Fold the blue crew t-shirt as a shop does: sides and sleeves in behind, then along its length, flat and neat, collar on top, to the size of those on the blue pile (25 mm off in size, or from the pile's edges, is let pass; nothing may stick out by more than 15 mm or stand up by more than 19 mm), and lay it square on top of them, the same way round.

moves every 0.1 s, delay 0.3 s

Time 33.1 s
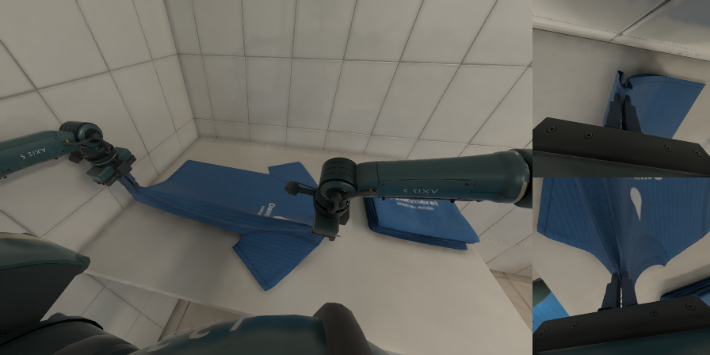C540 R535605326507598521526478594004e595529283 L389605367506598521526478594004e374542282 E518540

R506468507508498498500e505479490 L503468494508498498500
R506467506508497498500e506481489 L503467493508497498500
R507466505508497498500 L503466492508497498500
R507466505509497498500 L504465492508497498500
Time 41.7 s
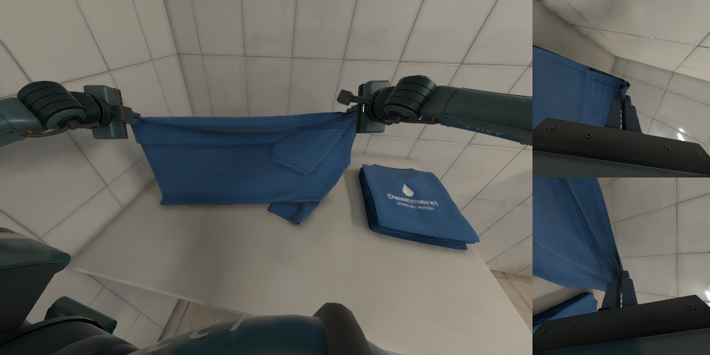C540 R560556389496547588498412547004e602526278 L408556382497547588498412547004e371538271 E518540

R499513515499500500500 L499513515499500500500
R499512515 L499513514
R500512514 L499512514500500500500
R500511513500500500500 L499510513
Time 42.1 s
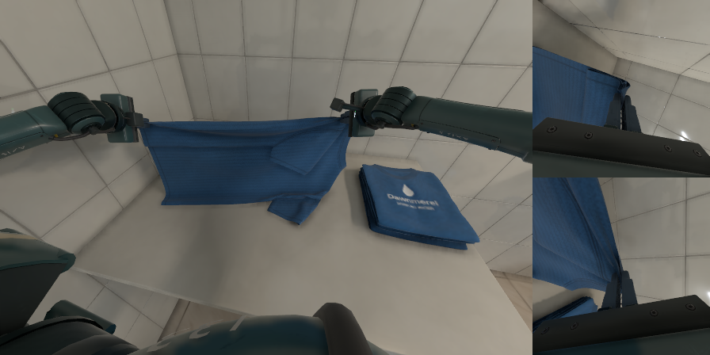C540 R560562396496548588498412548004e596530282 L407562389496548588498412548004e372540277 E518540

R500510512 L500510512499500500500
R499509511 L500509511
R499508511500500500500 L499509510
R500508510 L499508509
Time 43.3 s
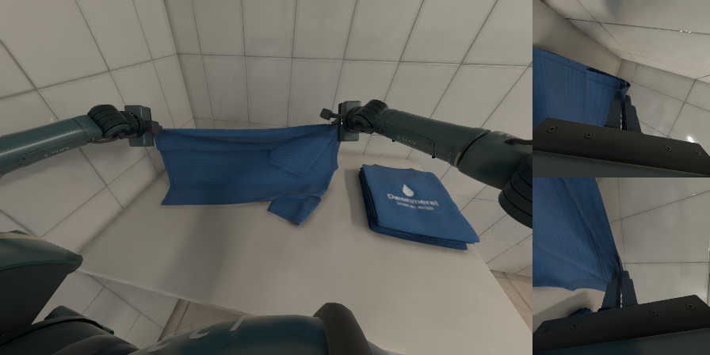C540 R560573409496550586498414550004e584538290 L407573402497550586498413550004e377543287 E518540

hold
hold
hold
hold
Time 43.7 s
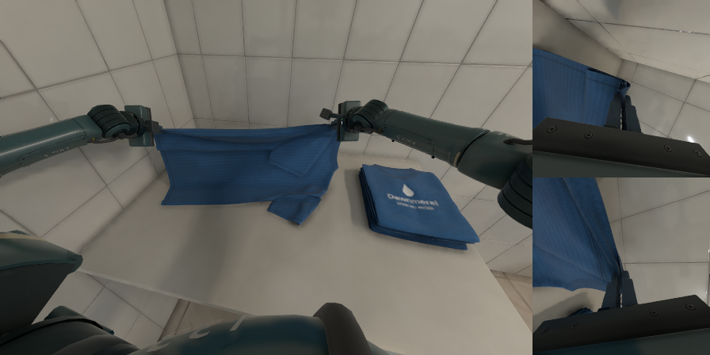C540 R559573409495550586498413550004e583538290 L407573402497550586498413550004e376543287 E518540

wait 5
R501502500500501499500 L499503500
R501505499 L499506499500499500500
R500508498499500500500 L499508498499499500500
R501509498498500500500 L500508497498500500500
R501509497 L500509497498500500500
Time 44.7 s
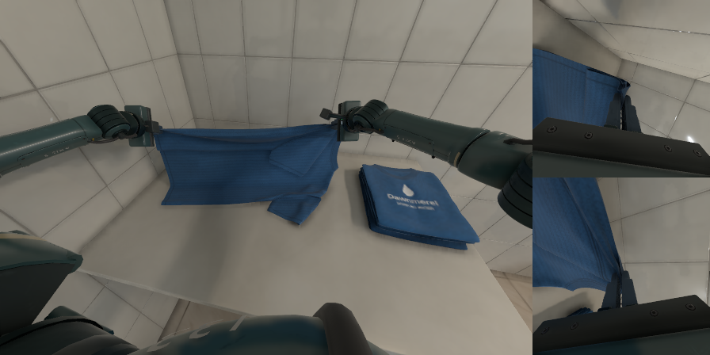C540 R560574409497550586497414550004e583538290 L407574402496550586498414550004e376543287 E518540

R500510496498500500500 L500510496498500499500
R501510495498500500500 L500510495
R501509494498500500500 L500508494498500500500
R501508492 L500507492
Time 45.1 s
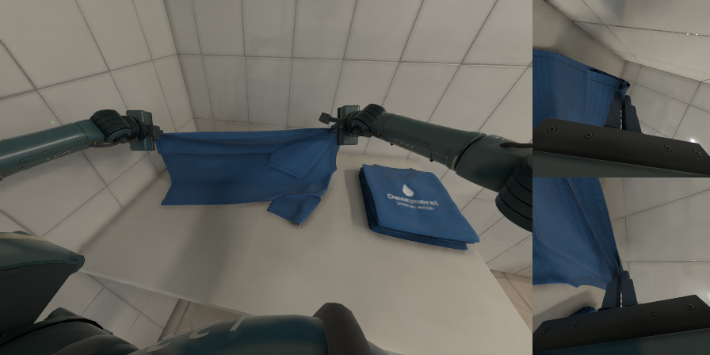C540 R560578407497552585498415552004e584539290 L407578401496552585498415552004e376544287 E518540

R501506490498500500500 L500507490498500500500
R500505488 L500506488498500500500
R500505486498500500500e511494495 L501505485498500500500
R501505484498500500500 L501505483
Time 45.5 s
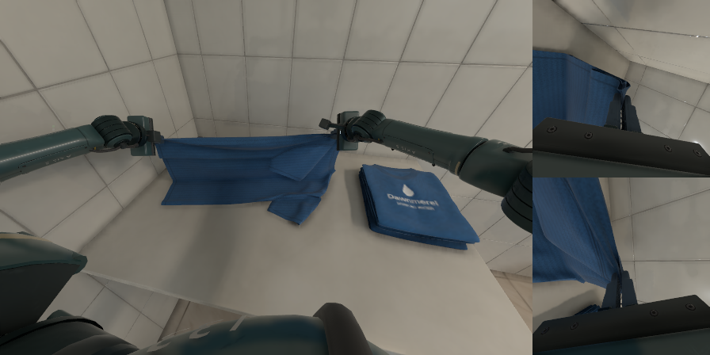C540 R560582404496555584498416555004e587540288 L407581398496555584498416555004e375543285 E518540

R501504483498500499500 L500505483498500500500
R501506483498500499500 L500505483498500500500
R501507484498500500500 L501507484497500500500
R501509484497500500500 L500509485497500500500
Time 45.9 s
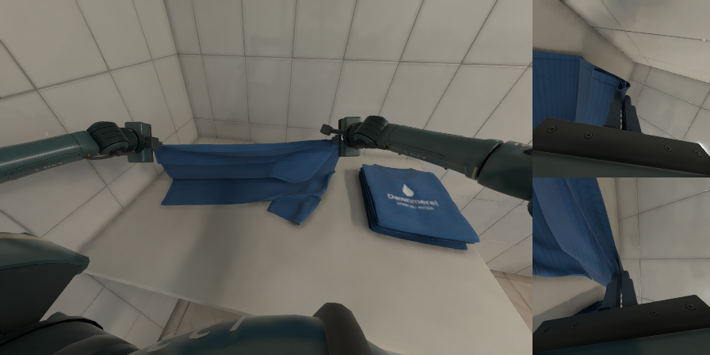C540 R560584398497557582498418557004e593537286 L407584391497557582498418557004e374542280 E518540

R501510485497500500500 L500509485497500500500
R501511485497500500500 L500510485497500500500
R501512485497500500500 L501512485497499499500
R501513486497500500500 L501513486497499499500
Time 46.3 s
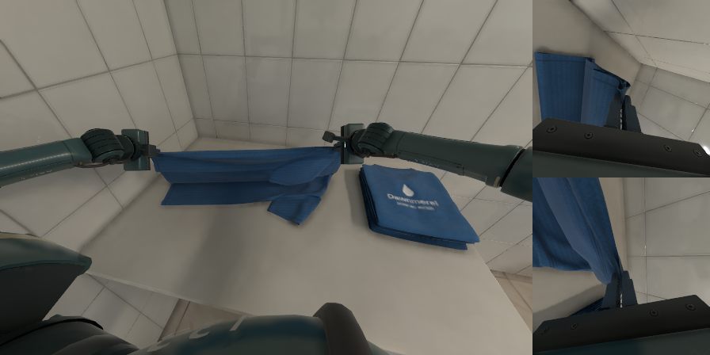C540 R560587391497560580497420560004e597538283 L407587384497560580498420560004e372540276 E518540

R501514486496500499500 L500514486497500500500
R501514486496500499500 L500514486496500500500
R500514486496500500500 L501515485496500500500
R501515486496500500500 L501515485496500500500
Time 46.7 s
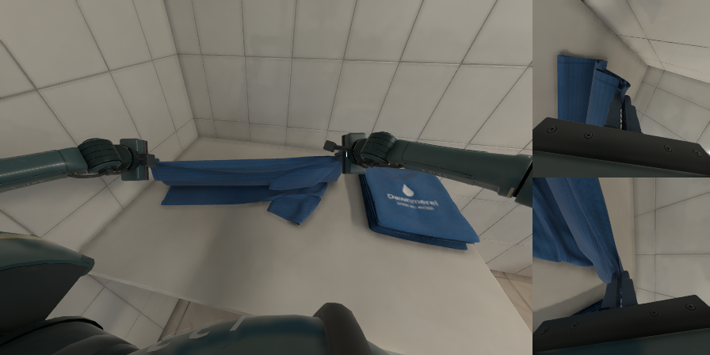C540 R561593384497563577497423563004e601539280 L408593378497563577497423563004e371539273 E518540

R501516486496500500500 L500515486496500500500
R501516486496500500500e504502497 L500516486496500500500
R500516486496500500500e504501497 L500516486496500500500
R500514486496500500500e504501497 L500515486496500500500e498502496
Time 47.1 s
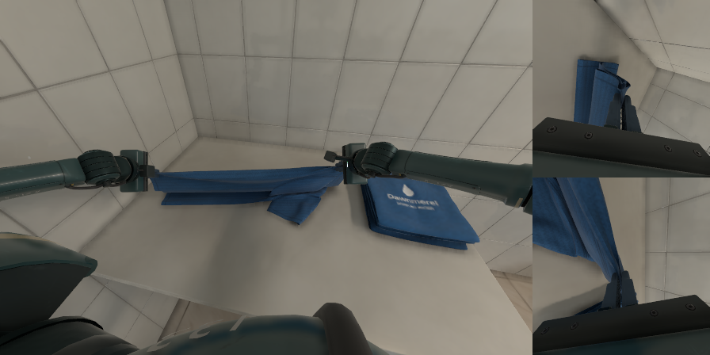C540 R561599378497568573497427568004e603540279 L408599371497568574497426567004e371538271 E518540

R501515485496500500500 L501515485496500500500
R501515486496500499500 L501514486496500500500
R501514486496500499500 L500514486496500500500
R501514486496500500500 L500515486496500499500
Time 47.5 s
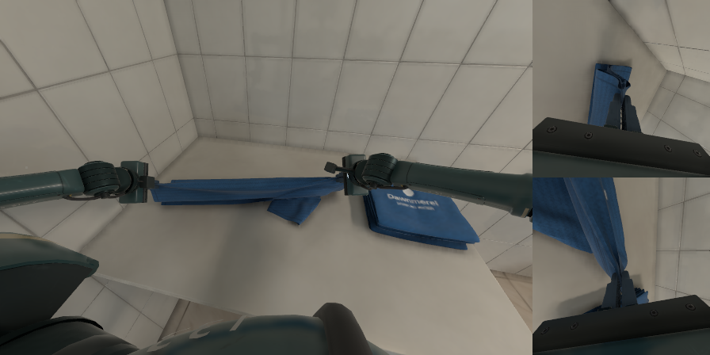C540 R561606372497572569497431572004e605541277 L408606365497572570497430572004e370538270 E518540

R501514487496500500500 L501514486496500499500
R500514487496500500500 L501514487496500500500
R500514487496500500500 L500514487496500500500
R501514488497500500500 L500513488496500500500
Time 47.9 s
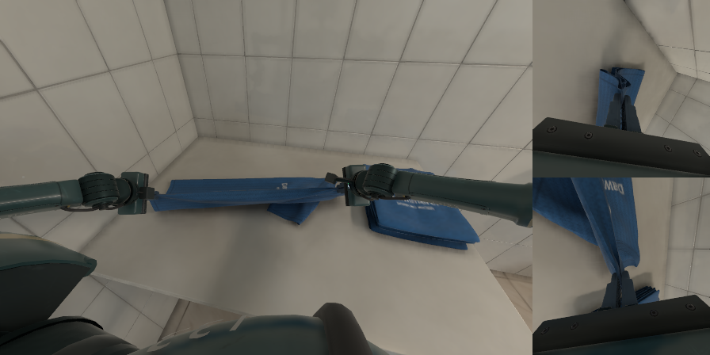C540 R562612366498576565497435576004e607543276 L409612359498575566496434575004e370537269 E518540

R501513488497500500500 L500513488496500500500
R501513487496500500500 L501513487496500500500
R501512488496500499500 L501512487497500500500
R501510488497500499500 L500510488497499500500
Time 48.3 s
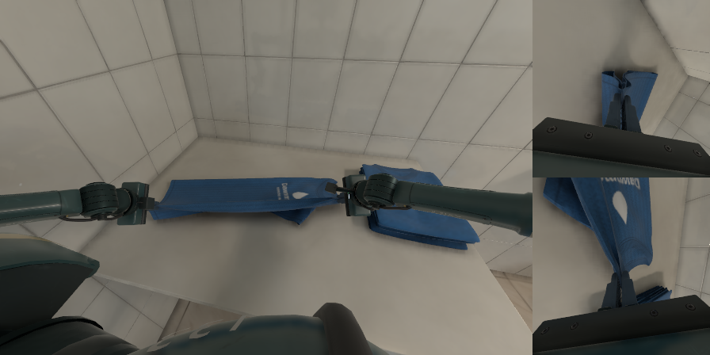C540 R562618360498579561497438579004e608545274 L409618354498579561497439579004e370537269 E518540

R500509488497500500500 L500510489496499500500
R500509489497500500500 L500509488496500500500
R501509489497500500500e501500499 L500508488497500500500
R501508489497500500500e502499498 L500507489498500500500
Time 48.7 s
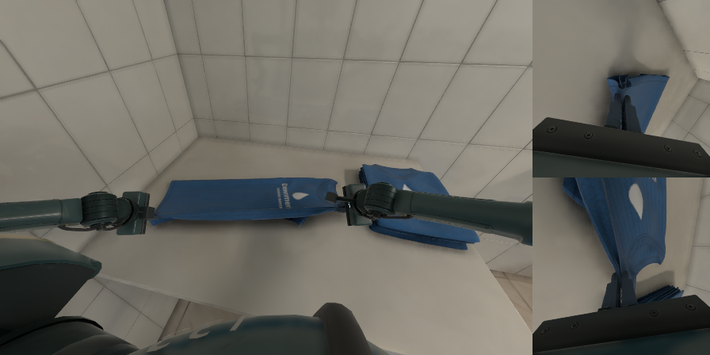C540 R562623355498582558496442582004e609547273 L409623348497582558496442582004e370537269 E518540

R501507489497500500500e502500498 L500507490497500500500
R501506490497500500500e502500498 L500507490497500500500
R500505491497500500500 L500506490498500500500
R500505491 L500505491498500500500
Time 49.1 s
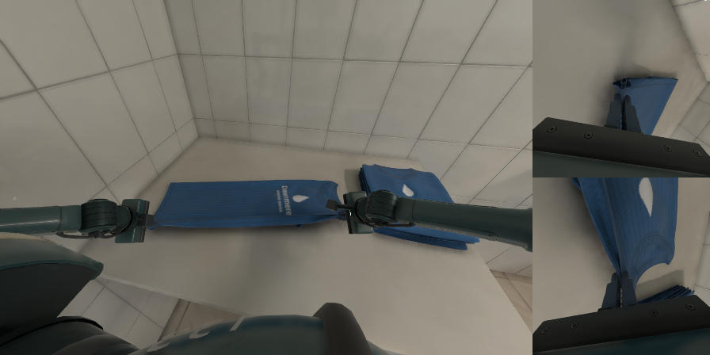C540 R562627350498584554496446584004e610547272 L409627343498584554496446584004e370537268 E518540

R501505492498500500500 L500504492498500500500
R501504493 L501504493498500500500
R500503494 L501503494
R500502497499500499500 L500502496499500500500
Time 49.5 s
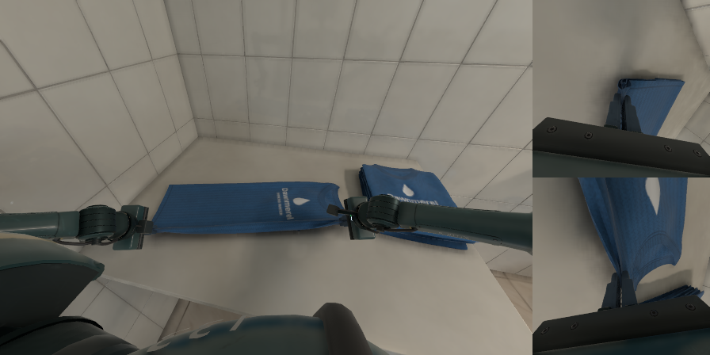C540 R562629346498586551496449586004e611547271 L409629340498586551496448586004e370536268 E518540

hold
hold
hold
hold
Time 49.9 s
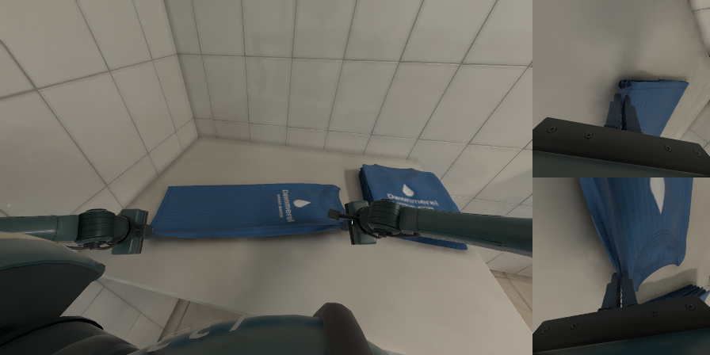C540 R563630344498587550496450586004e611548271 L410630337498586550496450586004e370536267 E518540

R500499499 L500499500
R500497499500500501500 L500497500
R501494499 L500494500
R501491499 L500491500499500500500
R501490499 L499489500
R501490498 L499489499
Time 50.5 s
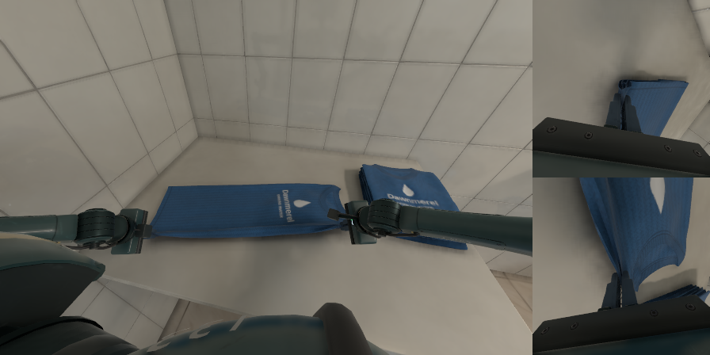C540 R563629344498587550496450586004e612547270 L410629337498586550496450586004e370536267 E518540

R501489497500501500500 L500490498
R501490497 L499491498
R500492497 L499492498
R501494496 L500494498
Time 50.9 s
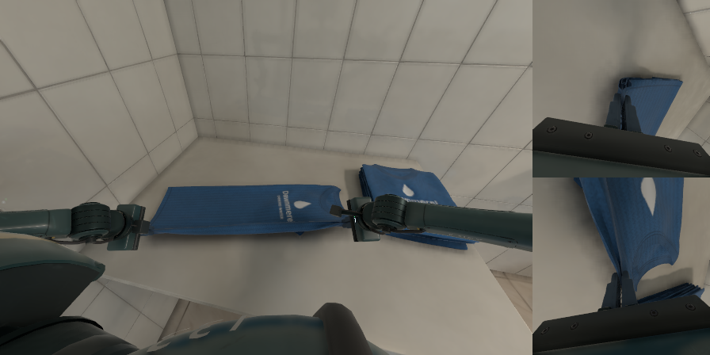C540 R563625343498586550496450586004e613544269 L410625337498587550496450587004e370534264 E518540

R501497495 L500497497
R501500492499501500500 L499500494499501500500
R501503490498501500500 L500502491
R500505488498500500500 L500504489498500500500
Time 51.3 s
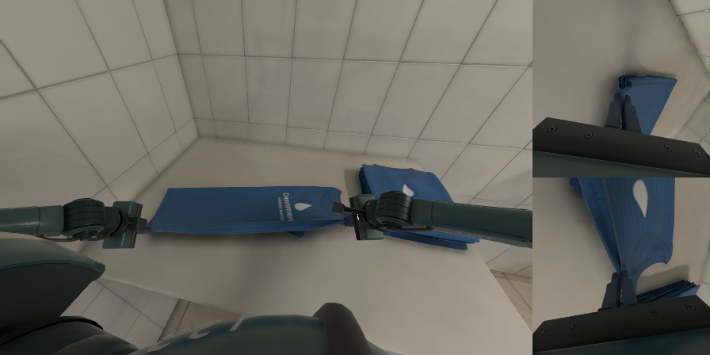C540 R563622342498586550497450586004e614543268 L409622336498587550496450587004e369532262 E518540

R501506487497500500500 L500506489497500500500
R501507488e502497498 L500507490
R501507490498500500500e501499499 L500507492498500500500e499501498
R500507492498500499500 L500508493498500500500e499502500
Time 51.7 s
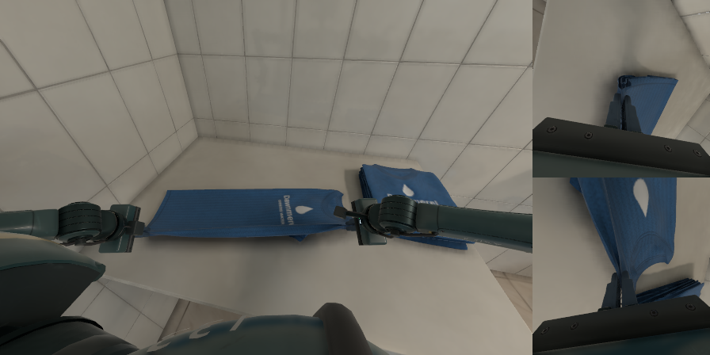C540 R563623337498587548498452587004e616544266 L409623332499588548497452588004e369531261 E518540

R500508493 L500508494
R500509494498501500500 L500508496499500500500
R501508495 L500508496498500500500
R501508496499500500500 L500508496
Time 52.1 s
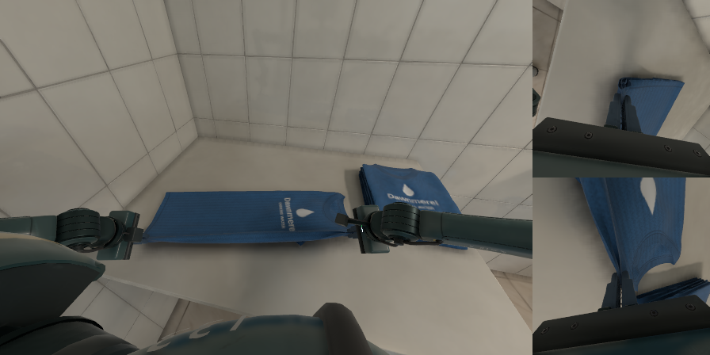C540 R563626333499589546497454589004e616544266 L410626329499589546497454589004e369532260 E518540

R500508497 L500508497
R500506498499500500500 L500507498499500500500
R500505499 L500505499
R500503499 L500503499
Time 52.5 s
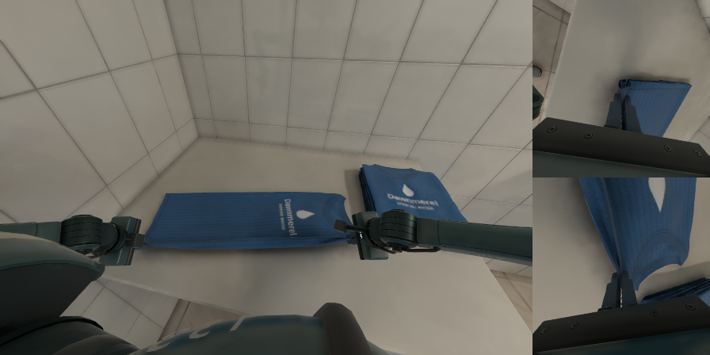C540 R564630331499589545498455589004e616546266 L410630327499590544497456590004e369533262 E518540

hold
hold
hold
hold
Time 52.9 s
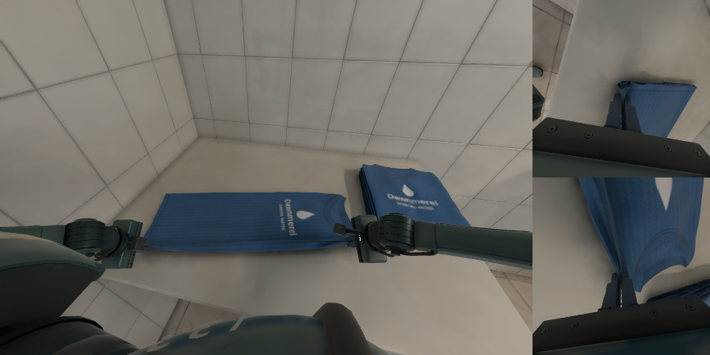C540 R563632330498590544498456590004e616547266 L410632327499590544497456590004e369534263 E518540

R500497502 L500497502
R500494505500500499500 L499494504500501501500
R500492506 L499493505
R500491507 L500492507501500500500
R500490508501500500500 L500490508
R499489508 L500489509501500500500
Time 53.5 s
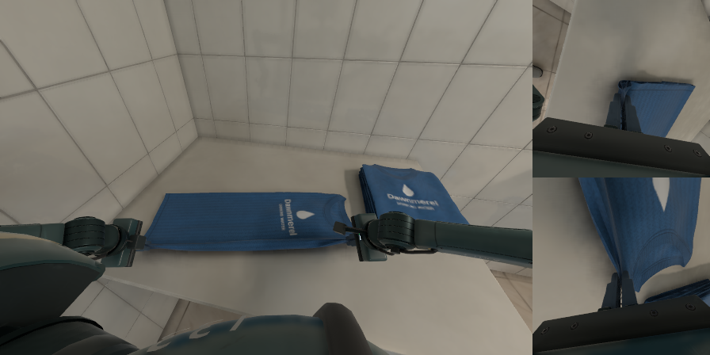C540 R563630332499590544498456590004e615546266 L410630328499590544498456590004e369533262 E518540

R499488509502500500500 L500488509502500500500
R499487511 L500487510502500500500
R499487511502500500500 L500487511502500500500
R499487512503500500500 L499487513502500500500
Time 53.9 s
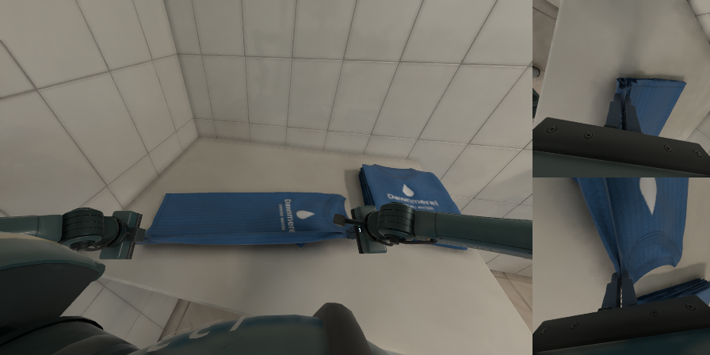C540 R563625335499589545498455589004e615544267 L410625332499589545498455589004e369532261 E518540

R500486513503500500500 L499486513503500501500
R500485514503500500500 L499486513504500501500
R499484515504500500500 L500485515504500500500
R499485515505500500500 L499484516504500500500
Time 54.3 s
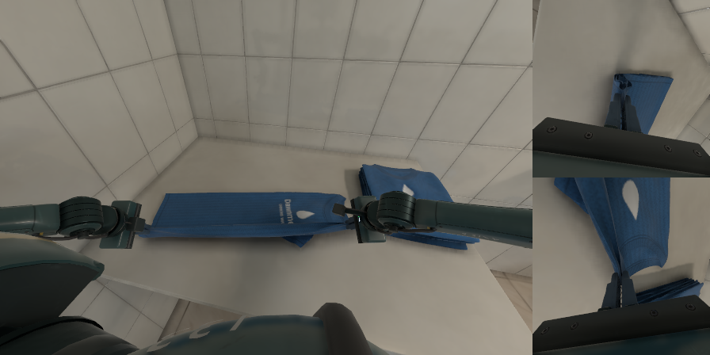C540 R563620340499587549498451587004e614541268 L409620337499587549498451587004e369532261 E518540

R500484516505500500500e497493503 L499484516505500500500
R500483517505500500500e497491503 L500484516506500500500
R499483518506500500500 L500483517506500500500
R499483518506500500500 L499483518506500500500
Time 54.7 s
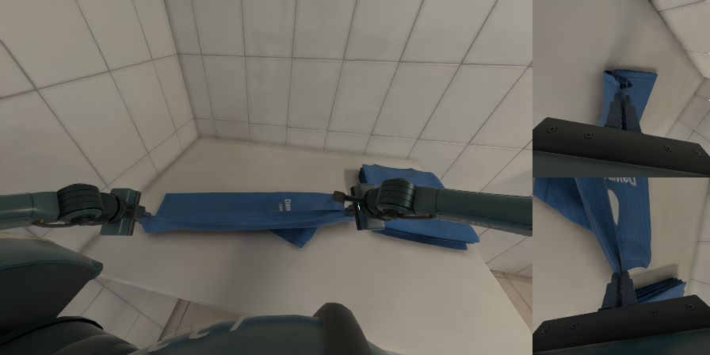C540 R562613347499584554498446584004e613539269 L409613343499584554499446584004e369532261 E518540

R499483518506500501500 L499483518506499500500
R499483519506500500500 L499483518506499500500
R500482519506500500500 L500482518506500500500
R499481519506500500500 L500482518506500500500
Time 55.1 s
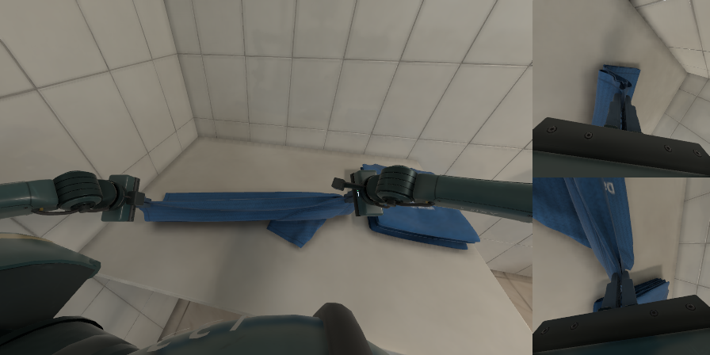C540 R562605355499579561498439579004e612537271 L409605351499579561498439579004e369532261 E518540

R499481518506500500500 L499481518506500501500
R500480518506500500500 L499480518506500501500
R499478518506500500500 L499478518506500500500
R499478518506500500500 L499478518506500500500
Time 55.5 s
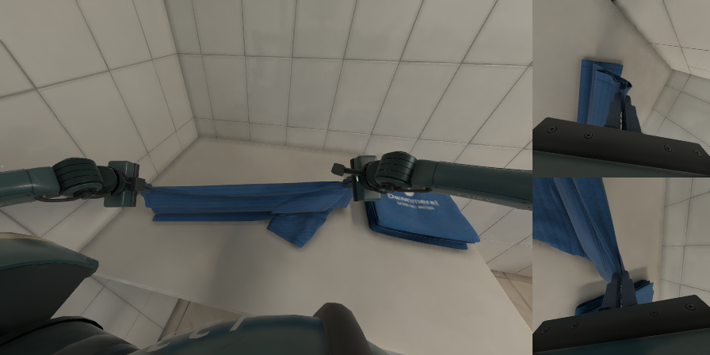C540 R562597363498574568498432574004e610535273 L409597358498574568498432574004e369533263 E518540

R500478518505500500500 L499478518505500500500
R500478519505500500500e494491504 L500478518505500500500
R499480519506500501500 L499480517506499500500
R499482518506500500500 L499482517506499500500
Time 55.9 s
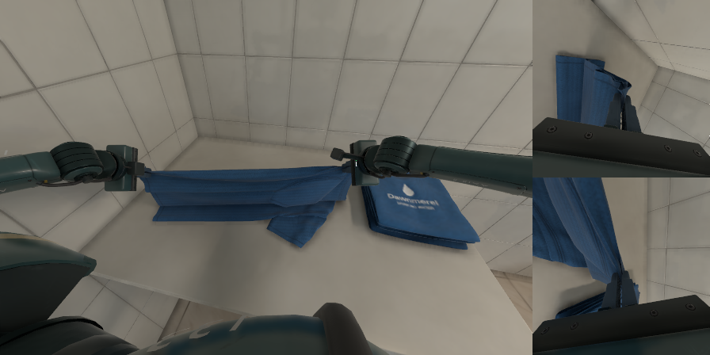C540 R562588371498568573498427568004e608533274 L408588366498568574498426568004e370535265 E518540

R499484518505499500500 L499484518505500500500
R500486519504500500500 L500486519505500501500
R499489520504500500500 L500489519505500501500
R499492520505500500500 L499492519504500500500
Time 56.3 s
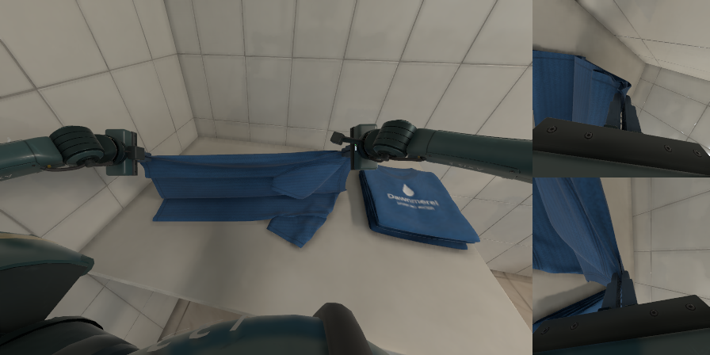C540 R561579379498562578498422562004e604531277 L408579374497562578498421562004e370536268 E518540

R499494519505500500500 L499494518504500500500
R500495519504500500500 L499496518504500500500
R499496519503500500500 L499496519504499500500
R499497520503500500500 L499497519504499500500
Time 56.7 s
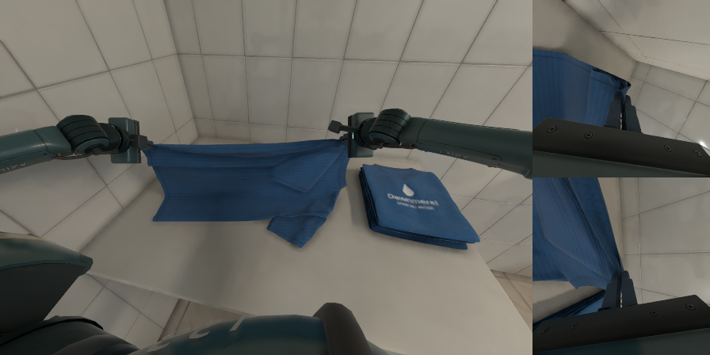C540 R561575388498557582498418557004e600532280 L408575382497557582498418557004e371538274 E518540

R499497519504500501500 L499497518503500500500
R500497518504500501500 L499497518503500500500
R500497518503500500500 L500497517503500500500
R499498518503500500500 L500498516503500500500
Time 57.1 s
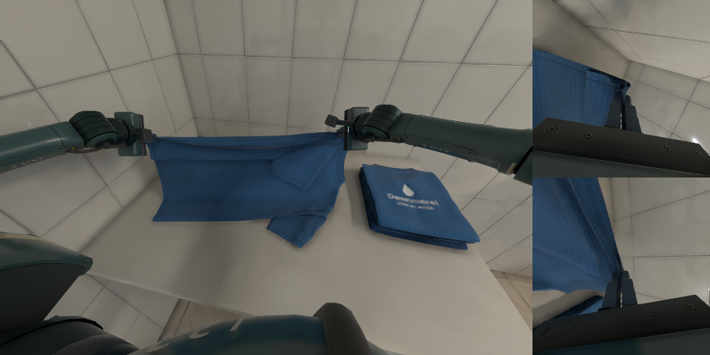C540 R560574397497554584498416554004e594534284 L407574391497553585498415553004e373541279 E518540

R499498517 L499499516
R500498515502500500500 L499499515502500501500
R500499514502500500500 L499499513
R500499513502500500500 L499499512502499500500
